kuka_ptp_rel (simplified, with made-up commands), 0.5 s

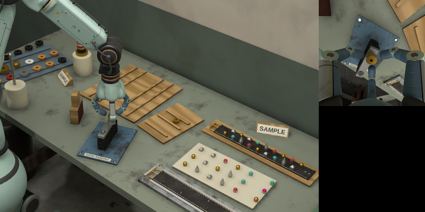R joints 45 5 121 11 47 21, 260 -263 82, -1 0 -100, 29 -96 -1, 37, tips 0 -27 132, 23 14 133, -23 13 132. Torso joints 147. Base. Camera -756 -1235 1133, 65 49 -58, 62 -78 2

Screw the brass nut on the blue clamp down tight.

PTP_REL {A1 -0.13, A2 0.20, A3 0.32, A4 -0.03, A5 -0.70, A6 -60.14}
GRIP(35.2)
SET_thumb({thumb_x 0.0, thumb_y 1.5, thumb_z 0.3})
SET_index({index_x -2.0, index_y -1.6, index_z 0.0})
SET_middle({middle_x 1.8, middle_y -1.5, middle_z 0.1})
